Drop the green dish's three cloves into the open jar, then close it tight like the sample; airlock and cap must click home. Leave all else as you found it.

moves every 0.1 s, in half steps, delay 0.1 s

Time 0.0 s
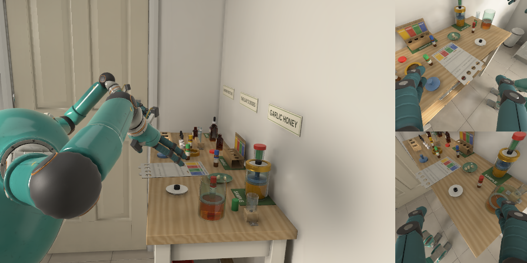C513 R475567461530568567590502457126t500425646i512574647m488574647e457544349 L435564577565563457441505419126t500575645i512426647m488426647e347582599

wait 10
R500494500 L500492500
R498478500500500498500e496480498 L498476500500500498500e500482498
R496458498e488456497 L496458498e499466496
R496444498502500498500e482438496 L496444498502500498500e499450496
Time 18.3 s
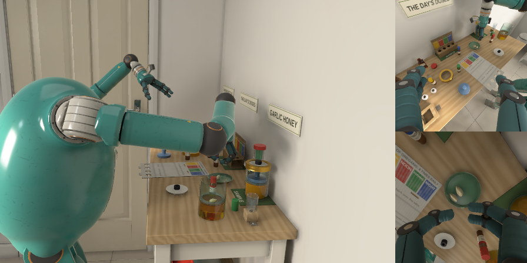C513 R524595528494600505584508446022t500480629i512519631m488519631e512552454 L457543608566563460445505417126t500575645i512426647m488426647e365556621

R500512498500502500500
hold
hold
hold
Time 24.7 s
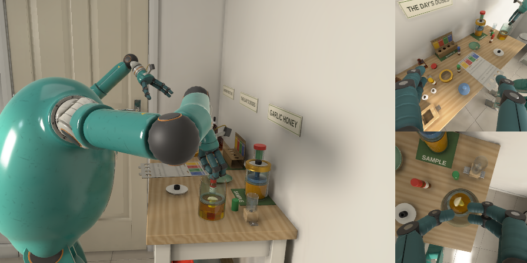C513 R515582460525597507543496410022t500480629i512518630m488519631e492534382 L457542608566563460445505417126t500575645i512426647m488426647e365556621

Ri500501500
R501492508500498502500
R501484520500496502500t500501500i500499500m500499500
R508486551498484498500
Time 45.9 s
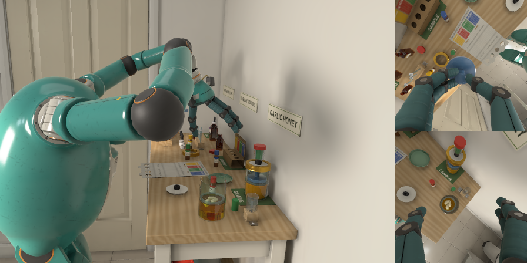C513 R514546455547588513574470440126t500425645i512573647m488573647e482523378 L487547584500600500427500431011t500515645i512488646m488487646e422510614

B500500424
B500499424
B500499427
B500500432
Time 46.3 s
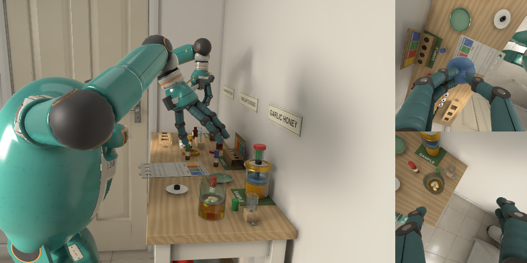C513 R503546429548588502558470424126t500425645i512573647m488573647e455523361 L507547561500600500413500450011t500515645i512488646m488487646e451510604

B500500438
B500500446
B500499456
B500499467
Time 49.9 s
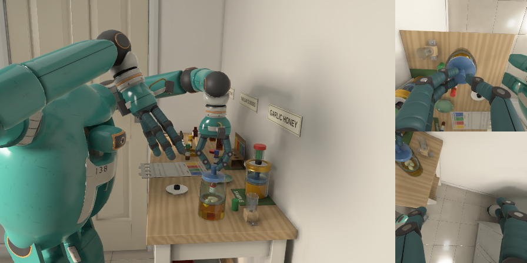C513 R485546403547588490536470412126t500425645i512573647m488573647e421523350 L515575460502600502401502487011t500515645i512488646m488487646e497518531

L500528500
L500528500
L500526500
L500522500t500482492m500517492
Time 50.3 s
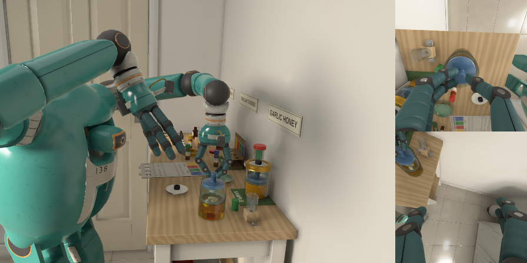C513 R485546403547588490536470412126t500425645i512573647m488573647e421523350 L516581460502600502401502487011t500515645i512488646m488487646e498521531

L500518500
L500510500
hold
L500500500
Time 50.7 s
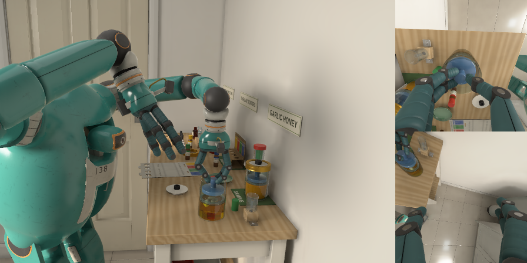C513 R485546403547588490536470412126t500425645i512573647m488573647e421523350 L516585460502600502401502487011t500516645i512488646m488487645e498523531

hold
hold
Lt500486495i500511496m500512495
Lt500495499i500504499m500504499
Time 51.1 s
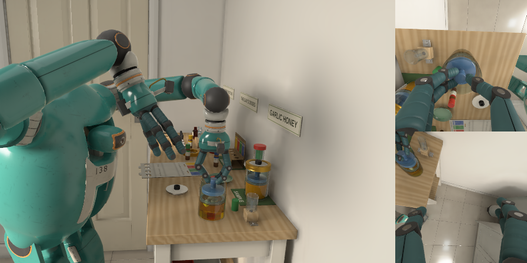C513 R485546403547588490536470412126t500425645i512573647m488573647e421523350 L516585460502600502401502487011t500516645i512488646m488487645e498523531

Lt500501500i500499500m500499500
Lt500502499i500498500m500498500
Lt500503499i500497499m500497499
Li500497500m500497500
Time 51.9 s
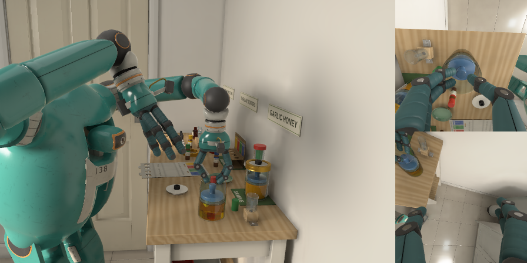C513 R485546403547588490536470412126t500425645i512573647m488573647e421523350 L516585460502600502401502487021t500520645i512482646m488482646e498523531

L493470507498498498500t500504500i500495500m500495500
L475468537493496493500t500504500m500496500e497470558
L453476571488492486500
L438492595486488484500
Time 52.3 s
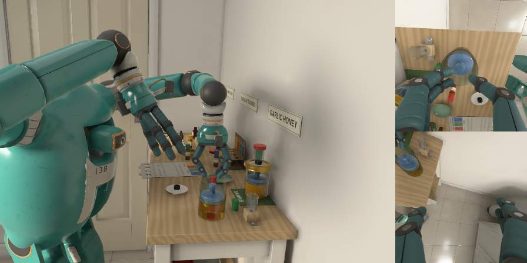C513 R485546403547588490536470412126t500425645i512573647m488573647e421523350 L513580463504600499401504485028t500523645i512478647m488478646e498519537

L430514604487486488500
L429526602496484499500
L431534598506484513500
L436546591512486520500
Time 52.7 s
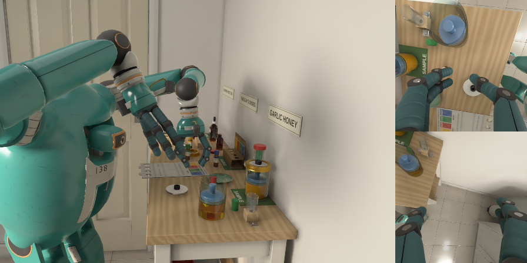C513 R485546404547588490536470412126t500425645i512573647m488573647e421523350 L498581484512599492404510475031t500524645i512476647m488477646e494517563

L445554582512490520500
L465550554508494513500e490516533
L485542524503496506500
L495524505
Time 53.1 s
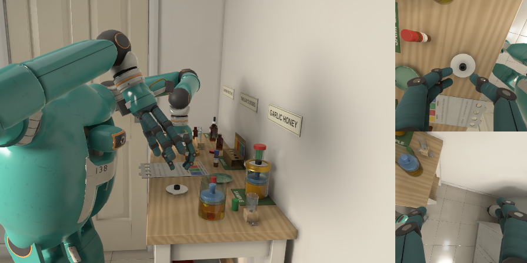C513 R485546404547588490536470412126t500425645i512573647m488573647e421523350 L486592501501600499406500467031t500524645i512476647m488477646e490521575

hold
L500500498
hold
hold
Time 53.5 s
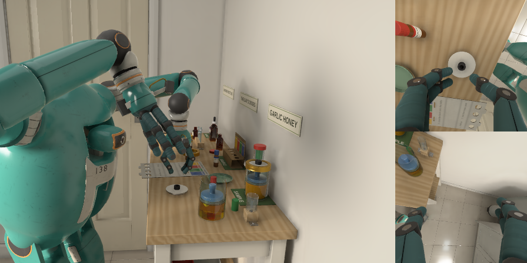C513 R485546403547588490536470412126t500425645i512573647m488573647e421523350 L486595502500600500406500466031t500524645i512476647m488477646e490522575

L500514500
L500530498
L498550498502500498500
L496562498
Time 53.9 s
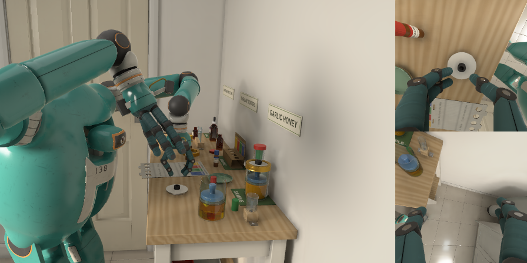C513 R485546403547588490536470412126t500425645i512573647m488573647e421523350 L486598502499600500406499466031t500524645i512476647m488477646e491524574

L498554498
L500536500
L500518500
hold
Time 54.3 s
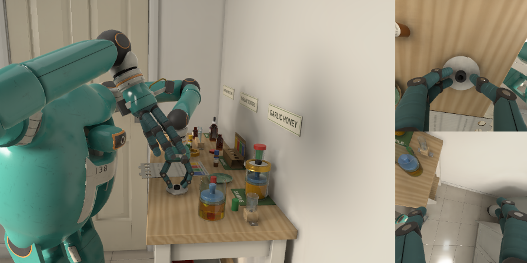C513 R485546403547588490536470412126t500425645i512573647m488573647e421523350 L485609501500600501406500466031t500524645i512476647m488477646e493531572

L500502500t500497500i500504500m500504500
Lt500496500i500505500m500505500
Li500505500
Lt500496501i500505500m500505500
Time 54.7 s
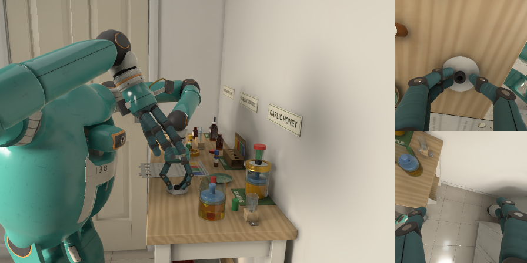C513 R485546403547588490536470412126t500425645i512573647m488573647e421523350 L485609501500600500406500467026t500522645i512479647m488480646e493531572

Lt500497501i500505500m500505500
Lt500496500i500505500m500505500
Lt500495500i500505500m500500499
Lt500495500i500505500
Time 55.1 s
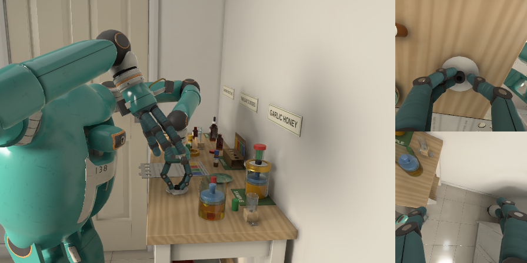C513 R485546403547588490536470412126t500425645i512573647m488573647e421523350 L485609501500600500406500467018t500519646i512484647m488483647e493531572

Lt500495500i500500499m500499500
Lt500499500i500502499m500501500
Lt500495498i500507498m500506499
Lt500490495i500512496m500511496
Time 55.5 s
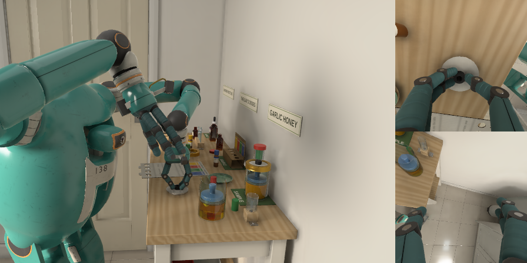C513 R485546403547588490536470412126t500425645i512573647m488573647e421523350 L485609501500600500406500466014t500515646i512485647m488482647e493531572

Lt500485493i500515494m500513495
Li500513495
Lm500512496
hold
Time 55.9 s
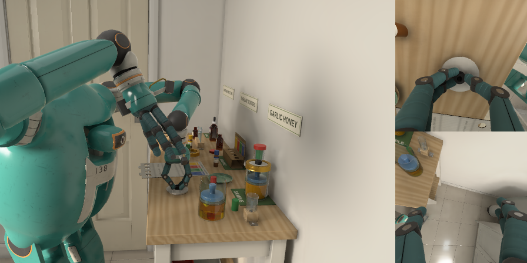C513 R485546403547588490536470412126t500425645i512573647m488573647e421523350 L485609501500600500406500466011t500514645i512488646m488484646e493531572

hold
L500486500
L502468498
L507440491
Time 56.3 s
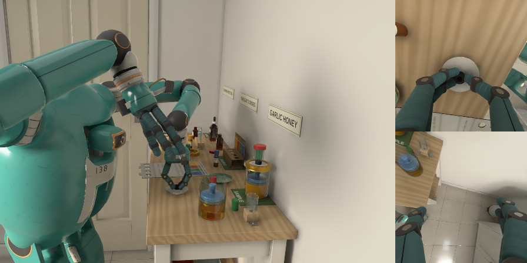C513 R485546403547588490536470412126t500425645i512573647m488573647e421523350 L485608501500600501406500466010t500514645i512489646m488484646e493531572

L510418481e497448492
L520406466e501446478
L532404452500500502500e505452462
L542414439e509462447
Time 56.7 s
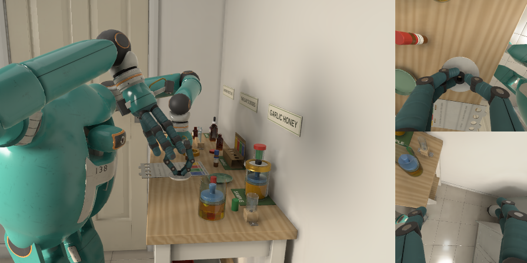C513 R485546403547587490536470412126t500425645i512573647m488573647e421523350 L488592497501600501406501466010t500514645i512489646m488484646e492521570

L549424430e512468435
L554436422
L557446418
L559456413498500500500
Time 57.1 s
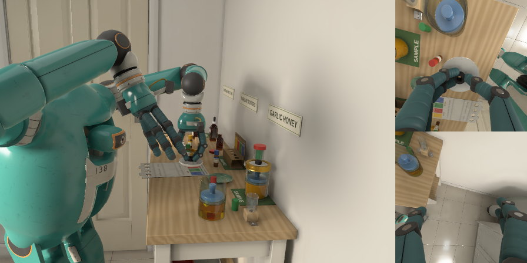C513 R485547403547588490536470412126t500425645i512573647m488573647e421523350 L499576483500600501406500466010t500514645i512489646m488484646e495514556

L561472413
L556496422
L546514435
L527528463
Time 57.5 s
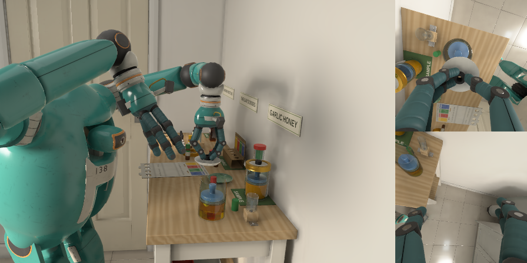C513 R485546403547588489536470412126t500425645i512573647m488573647e421523350 L512569464499600500406499466010t500514645i512489646m488484646e496514537

L511530489
L502520500
hold
hold
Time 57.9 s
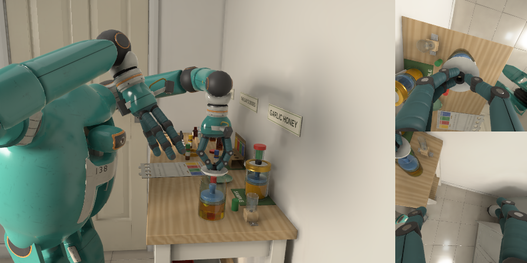C513 R485546403547588490536470412126t500425645i512573647m488573647e421523350 L516574460500600500406500466010t500514645i512489646m488484646e497517531

hold
L500516500500500498500
L500530498501500496500
L498530498
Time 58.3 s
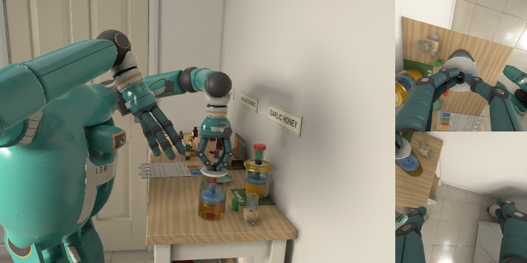C513 R485546403547587490536470412126t500425645i512573647m488573647e421523350 L516576459501600500406501466010t500514645i512489646m488484646e497518531

L500520500
L500516500
L500514500
hold
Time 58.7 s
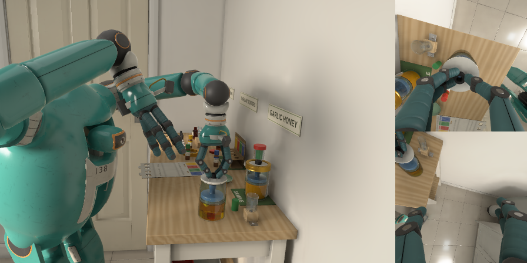C513 R485546403547588490536470412126t500425645i512573647m488573647e421523350 L515581459502600500406502466010t500514645i512489646m488484646e497520531

hold
Lt500489496i500508498m500510497
Lt500496499i500503499m500503499
Lt500501500i500499500m500499500
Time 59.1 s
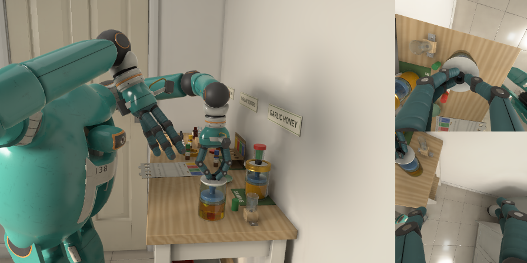C513 R485546403547588490536470412126t500425645i512573647m488573647e421523350 L515582459502600500406502466010t500514645i512489646m488484646e497520531

Lt500502500i500498500m500498500
Lt500503500i500497500m500497500
Lt500504500i500496500m500496500
Lt500504500
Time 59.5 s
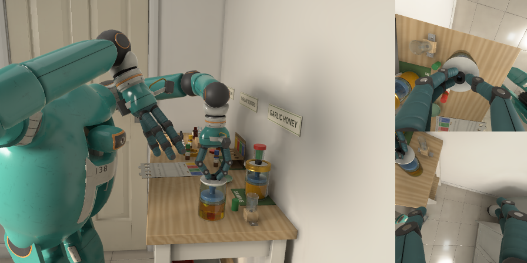C513 R485546403547588490536470412126t500425645i512573647m488573647e421523350 L515582459502600500406502466015t500516645i512486647m488482646e497520531

Lt500504500i500497499m500499500
Lm500501500
Lt500503500i500499500
R502502500t500505500i500496500m500496500 L500498500
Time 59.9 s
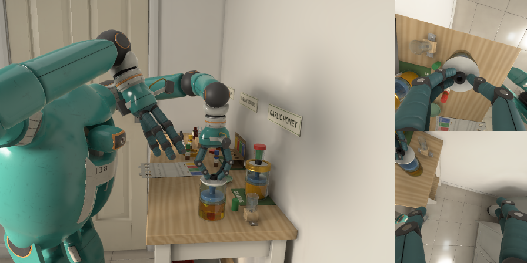C513 R485546403547588490536470412126t500425645i512573647m488573647e421523350 L515582459502600500406502466021t500519644i512483646m488479647e498520531

R512510503502498498500t500513500i500488500m500488500 L500484500
R527520507507494495500t500512500 L503464504496496498500t500505501i500494500m500496500
R553538515515490490500t500510500i500490500m500489500 L517442526486484484500t500513501i500485500m500487500
R576556524520484486500t500501501i500501500m500501500 L534430551475472471500t500520501i500477500m500479500e490452595
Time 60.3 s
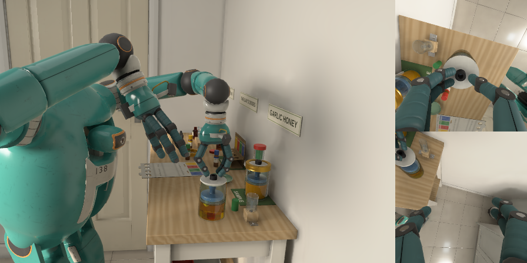C513 R488549404549587493538471412110t500436646i512563647m488563647e421525350 L516578460502600499406502465025t500522645i512481646m488480646e497519532

R582570537518480484500t500505502i500495501m500495501 L547436573465464457500t500525500i500473500m500474500
R574580550517478480500t500499500i500496500m500497500 L551452587458460450500t500526500i500473500m500473500
R554590563519476478500t500501499i500497499m500497499 L550464599459454457500
R535592573525474475500t500501499i500499499m500499499 L549468607466450469500
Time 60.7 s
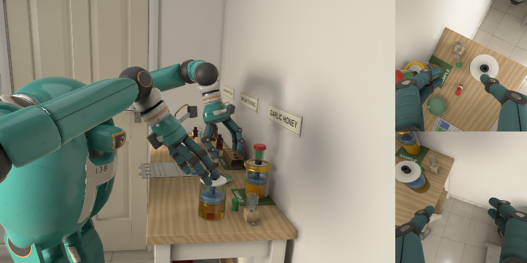C513 R505563413558581512547479414101t500440647i512558648m488558647e425538350 L525565474534592480421516441079t500549646i512453647m488453647e493511558

R513586574534472470500t500507500i500496500m500496500 L546472613473444487500
R493578572542472467500t500502500i500499500m500499500 L542478616478440501500
R480566562549474464500t500505501i500495501m500495501 L535482619477438507500
R475558557551478462500t500498500i500502500m500501500 L529488625477436509500e451498566
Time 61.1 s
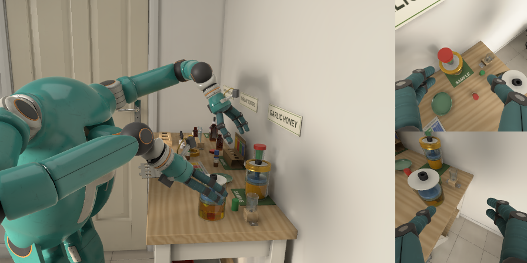C513 R509581429567561542560489421095t500444646i512555647m488555647e419557350 L536558498554582480454508412098t500558646i512443647m488443647e484511581

R473552555549482462500m500502500 L520492628475434507500e445496566
R473550553545484463500t500498499 L512496629473432505500e442500563
R480544544534488474500t500499499 L500504627473430505500e440504559
R492526531518494484500 L492502626471428502500
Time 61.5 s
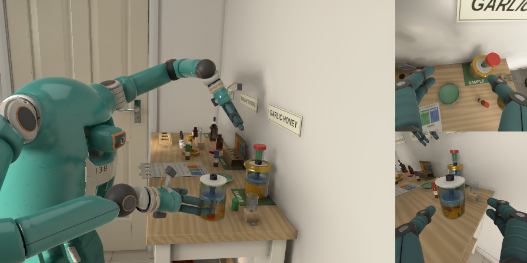C513 R503592442570522568570499428097t500442646i512557647m488556647e405577353 L540557526556582491502488401099t500559646i512443647m488443647e472512596

R498516516509498493500 L484512625471428502500
R499506506 L476514624472430500500
R500500500500500500500 L465516621472430500500
L457520618474430499500
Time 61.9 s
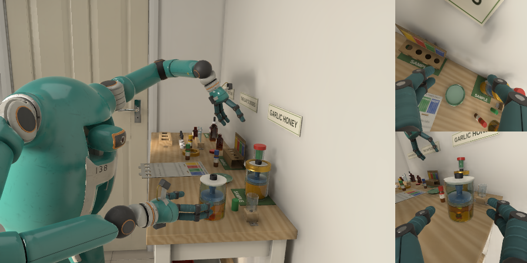C513 R502595446570510571571500430098t500442645i512557647m488557647e405581356 L537558553556583504552469420099t500559646i512443647m488443647e457512608

L449526615474430499500
L444530612476432497500
L436536605478436495500
L431540598478438497500e413502515
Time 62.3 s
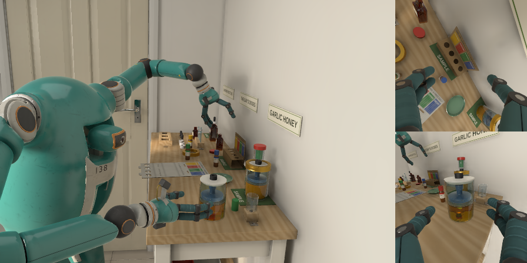C513 R502595446570510571571500430098t500442645i512557647m488557647e405581356 L526563579552584516582456464099t500559646i512443647m488443647e437512615

L428546594477440505500e424504511
L426552587476442515500e439502504
L430558578470448532500e470500500
L435568564462454548500
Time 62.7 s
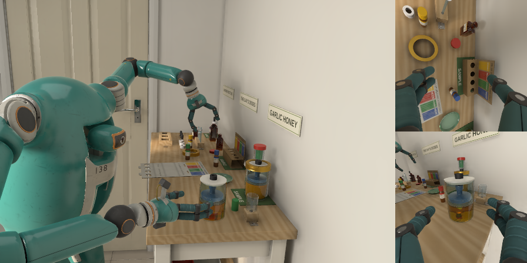C513 R502595446570510571571500430098t500442645i512557647m488557647e405581356 L510573599540589522589457512099t500559646i512443647m488443647e420512618

L447576552460460547500
L459584539467466538500
L475570521481478522500
L489548507493490509500
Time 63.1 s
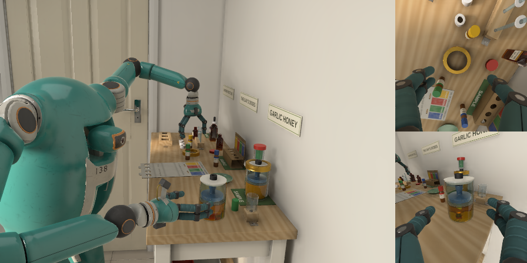C513 R502595446570510571571500430098t500442645i512557647m488557647e405581356 L497590611504600503588495548099t500559646i512443647m488443647e423512617

L498524502500496502500
hold
hold
hold
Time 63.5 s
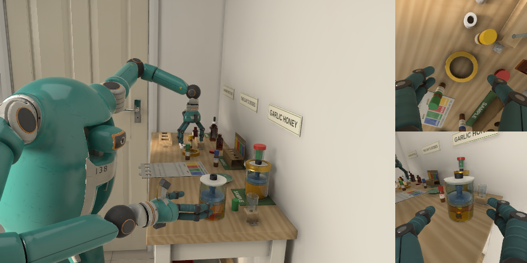C513 R502595446570510571571500430098t500442645i512557647m488557647e405581356 L496597612500600500585500552099t500559646i512443647m488443647e426513617

R509506509 L500514498
R518512518 L502530498
R530520532 L502550498
R541524543 L502560498
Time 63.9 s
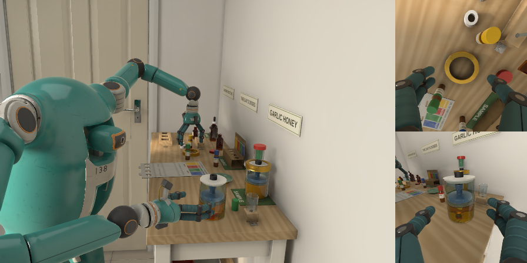C513 R504597448570510571571500430098t500442645i512557647m488557647e407584357 L496600612500600500585500552099t500559646i512443647m488443647e427513617

R543526546 L502554498
R539522541 L502536500
R530516530 L500518500500500500500
R520510521
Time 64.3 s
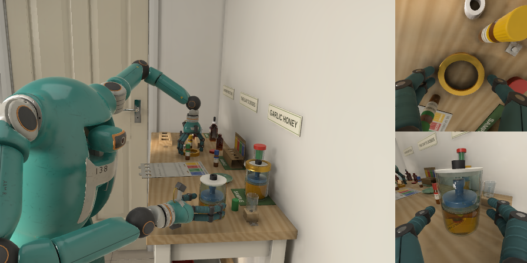C513 R512602457570510571571500430098t500442645i512557647m488557647e415592366 L496610612500600500585500552099t500559646i512443647m488443647e432514617

R509504511
hold
R500500500
Rt500505500i500497500m500497500 Lt500495500i500504500m500504500
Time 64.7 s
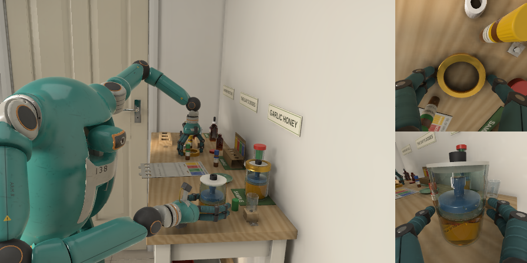C513 R515603460570510571571500430098t500442645i512557647m488557647e418594369 L496611611500600500585500552099t500559646i512443647m488443647e433515617

Rt500506500i500496500m500496500 Lt500494500i500505500
Ri500496500 Li500505500m500505500
Ri500496500m500496500 Li500505500m500505500
Ri500496500m500496500 Li500505500m500505500
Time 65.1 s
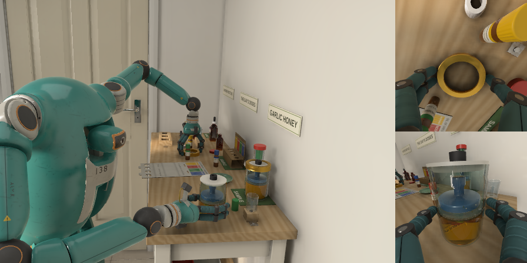C513 R515603460570510571571500430090t500447645i512554647m488554647e418594369 L496611611500600500585500552090t500554646i512447647m488446647e432515617

Rt500501500i500496500m500496500 Lt500499500i500505500m500505500
Rt500502500i500496500m500496500 Lt500497500i500505500m500505500
Rt500503500i500496500m500496500 Lt500499500i500501500m500505500
Rt500504500i500495500m500496500 Lm500501500
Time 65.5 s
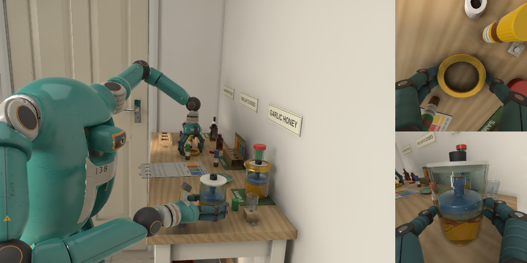C513 R515603460570510571571500430084t500448645i512549647m488549647e418594369 L496611611500600500585500552084t500553646i512452647m488452647e432515617

Ri500495500m500496500 Lt500482499i500514499m500513499
Rt500503500i500495500m500495500 Lt500462494i500528497m500527497
Rt500507500i500494500m500494500 Lt500450487i500539493m500538493
Rt500526497i500480498m500480498
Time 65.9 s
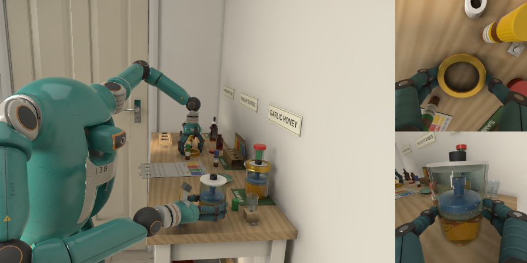C513 R515603460570510571571500430078t500451645i512546647m488546647e418594369 L496611611500600500585500552080t500551645i512453646m488453646e432515617

Rt500544489i500465493m500466493 Lt500450485i500540491m500539491
Rt500549485i500461491m500461491
Rt500549484i500460490m500461490 Li500541491m500540491
R500500500498500500500m500460490
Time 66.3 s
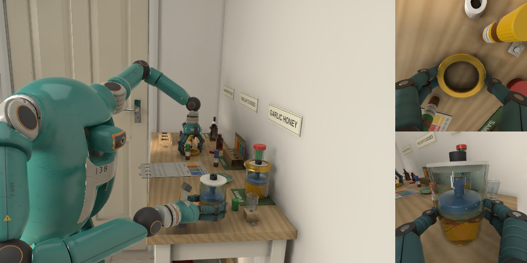C513 R515603460570510571571500430074t500454645i512544647m488545647e418594369 L496611611500600500585500552079t500549645i512453646m488454646e432515617

hold
hold
R500500500500500500500
hold
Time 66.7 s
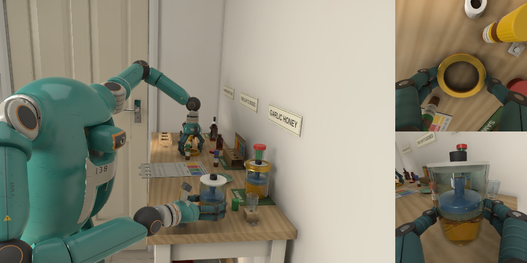C513 R515603460570511571571500430074t500454645i512545647m488545647e418594369 L496611611500600500585500552079t500549645i512453646m488454646e432515617

hold
hold
L500482500
L500460500
